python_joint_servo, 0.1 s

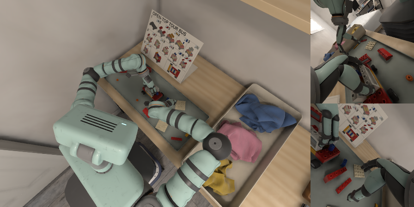R joints 118 31 -94 112 91 -95 142, 471 48 98, 0 0 -100, 100 0 0, 73, tips 12 -4 104, 20 82 105, 6 82 105. L joints 53 65 -27 106 134 -97 -13, 474 213 93, -6 0 -100, -2 100 1, 54, tips 13 -4 104, 20 -74 105, 5 -67 105. Torso joints 155. Base. Camera 227 -146 897, 24 31 -92, 72 -69 -4
right.servo_j([2.064, 0.542, -1.644, 1.958, 1.589, -1.655, 2.472])
right.gripper.move(0.073)
right.move_thumb(0.012, -0.004, 0.104)
right.move_index(0.020, 0.082, 0.105)
right.move_middle(0.006, 0.082, 0.105)
left.servo_j([0.924, 1.140, -0.463, 1.857, 2.340, -1.701, -0.236])
left.gripper.move(0.054)
left.move_thumb(0.013, -0.004, 0.104)
left.move_index(0.020, -0.074, 0.105)
left.move_middle(0.005, -0.067, 0.105)
torso.move(0.155)
base.move(0.000, 0.000, 0.000)

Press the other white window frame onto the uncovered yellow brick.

right.servo_j([2.064, 0.541, -1.644, 1.957, 1.590, -1.655, 2.471])
left.servo_j([0.918, 1.134, -0.465, 1.853, 2.330, -1.698, -0.242])
left.gripper.move(0.040)
left.move_thumb(0.014, -0.020, 0.104)
left.move_index(0.018, -0.059, 0.104)
left.move_middle(0.005, -0.066, 0.105)
